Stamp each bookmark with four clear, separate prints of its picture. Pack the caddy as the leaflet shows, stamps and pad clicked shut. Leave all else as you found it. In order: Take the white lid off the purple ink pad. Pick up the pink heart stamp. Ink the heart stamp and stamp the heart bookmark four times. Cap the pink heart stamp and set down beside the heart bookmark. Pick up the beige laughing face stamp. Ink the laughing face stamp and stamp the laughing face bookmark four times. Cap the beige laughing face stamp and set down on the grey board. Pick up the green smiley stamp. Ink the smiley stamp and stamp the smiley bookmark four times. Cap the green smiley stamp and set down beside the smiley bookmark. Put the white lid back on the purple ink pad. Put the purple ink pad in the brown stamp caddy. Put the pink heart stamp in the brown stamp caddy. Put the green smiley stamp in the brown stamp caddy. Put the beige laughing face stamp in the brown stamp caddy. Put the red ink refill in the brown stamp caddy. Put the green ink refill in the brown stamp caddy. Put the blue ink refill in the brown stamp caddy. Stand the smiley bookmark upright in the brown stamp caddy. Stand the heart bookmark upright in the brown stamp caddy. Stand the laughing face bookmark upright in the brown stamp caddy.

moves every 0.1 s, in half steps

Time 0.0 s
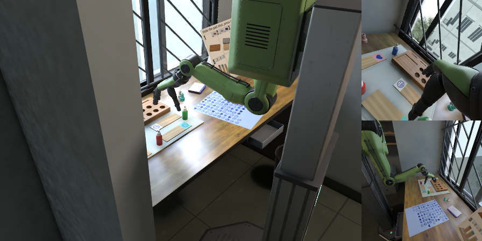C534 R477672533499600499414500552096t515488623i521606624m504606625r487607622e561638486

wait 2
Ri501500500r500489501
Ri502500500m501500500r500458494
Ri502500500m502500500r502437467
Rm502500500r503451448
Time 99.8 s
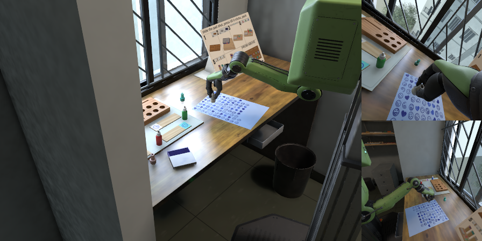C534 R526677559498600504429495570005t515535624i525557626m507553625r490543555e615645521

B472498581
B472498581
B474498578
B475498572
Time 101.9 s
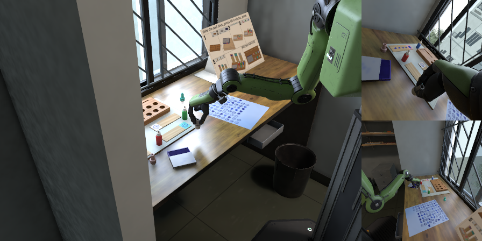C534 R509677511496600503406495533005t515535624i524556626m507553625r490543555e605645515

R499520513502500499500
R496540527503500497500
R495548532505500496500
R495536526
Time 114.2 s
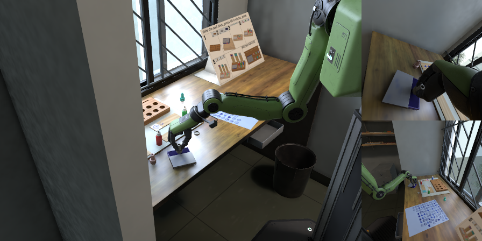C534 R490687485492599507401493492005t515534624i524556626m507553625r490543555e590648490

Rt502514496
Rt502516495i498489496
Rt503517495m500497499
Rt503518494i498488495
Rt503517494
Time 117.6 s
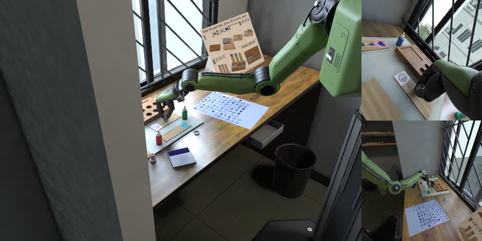C534 R475685536497600509410494543005t515535624i524556626m506553625r490543555e573637517

R505456485501500502500t502511497i498489496m500498499
R509472473503492501500
R516488453505480502500
R521498434508472503500t502512496
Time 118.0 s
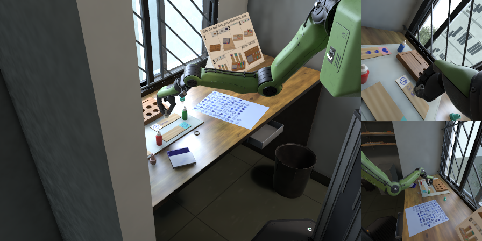C534 R477678531495599511408491538005t515534624i525556626m506553625r490543555e576638517

R525500417505470502500
R527500405501472502500
R528500398500472500500
R530502398500472500500t503513496
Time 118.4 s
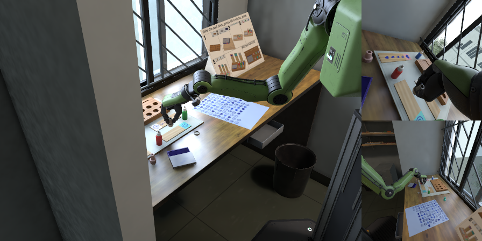C534 R482678513491599512402489518005t515535624i525556626m506553625r490543555e583644509

R527502405498474501500t503515495i496488495m500497498
R524504415498478501500
R519508430499482498500
R516514438499484496500
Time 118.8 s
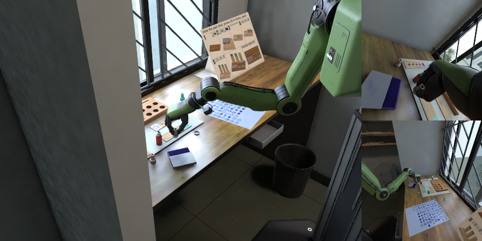C534 R487679496490599509401489502005t515535624i523556626m507553625r490543555e588647499

R513522441498486494500
R514528443497488493500
R510532460496492495500
R506534478497496497500
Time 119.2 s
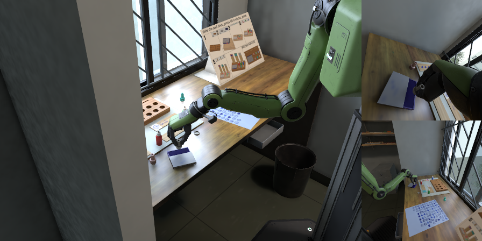C534 R490683486493599507400493494005t515535624i523556626m507553625r490543555e590648491

R503528490
R501518497
R500510500
Rt503517494i498487495m500497499
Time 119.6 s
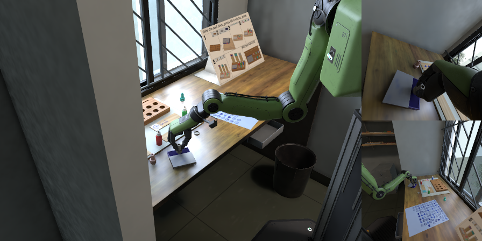C534 R490687484493600506400493493005t515535624i523556626m507553625r490543555e590648490

hold
hold
R502500499
R502490499
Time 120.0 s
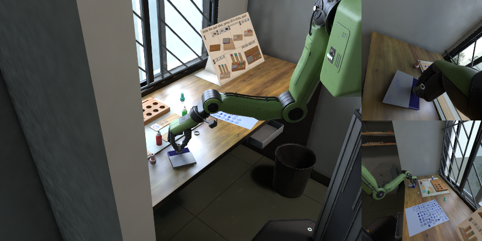C534 R490687484493600506400493493005t515535624i525556626m507553625r490543555e590648490

R499470503
R499452509
R496456523501504504500
R494472539502510506500
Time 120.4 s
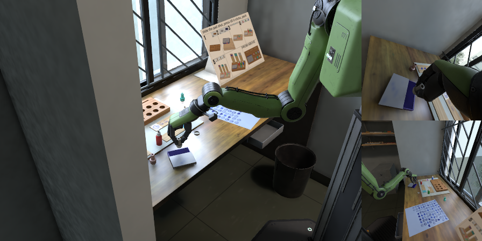C534 R490680486492599507400493494005t515535624i525556626m507553625r490543555e589648492

R492488555503512507500
R490496562503514507500i496486494m499496498
R489500565501516504500
R487498565500520500500
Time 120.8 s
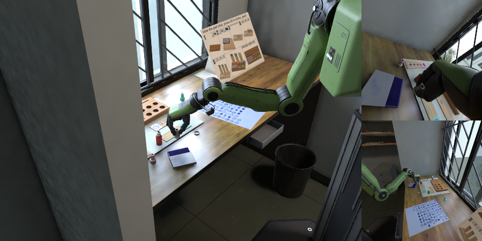C534 R488678496489599509401489502004t515535624i525556626m506553625r490543555e589647500

R483498578500524500500
R481500594502528499500
R479500603501530497500
R479500605501530497500
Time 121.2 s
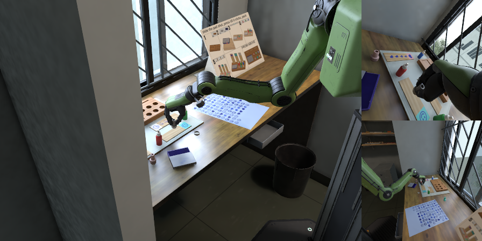C534 R484678516492599511403490522004t515535624i524556626m506553625r490543555e585644511

R480508602499532498500
R481514598497532499500
R484520584497528497500
R487524565497522497500
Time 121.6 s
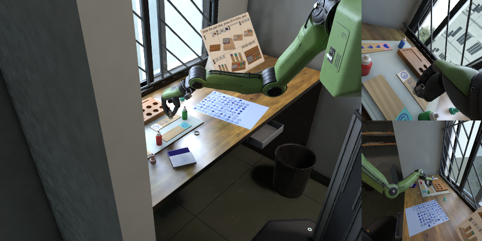C534 R481681535496599510410492543004t515535624i524556626m506553625r490543555e578639519

R493528542497514499500
R497530520
R500524506500498500500
R501518502
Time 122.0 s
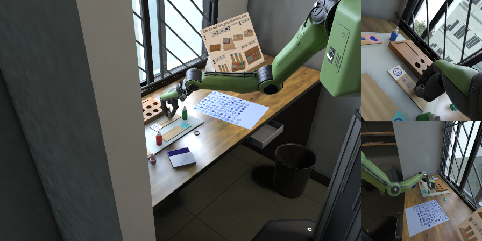C534 R479687540498600509413494548004t515535624i524556626m506553625r490543555e576637520

hold
hold
R503502501
R503490501499502498500
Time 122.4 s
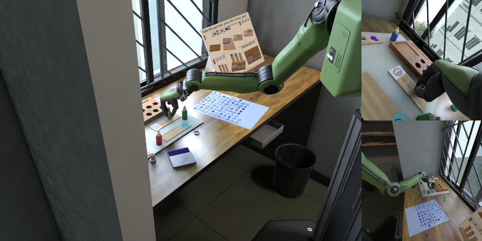C534 R479687540497600509412493547004t514535624i524555626m506553625r490543555e576637520

R502470499499504498500
R502452493500506500500t505517494m500497499
R505456481503498501500
R507474469505488502500
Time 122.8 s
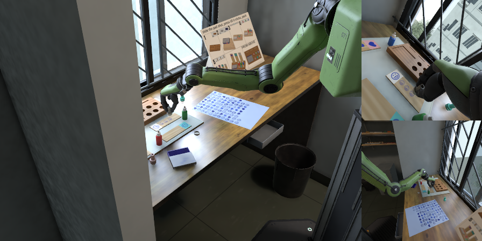C534 R480680539497600509413493549004t515535624i524556626m506553625r490543555e577637521

R512490450505478502500
R513496430506472504500
R517500414503468503500
R519500402503468501500
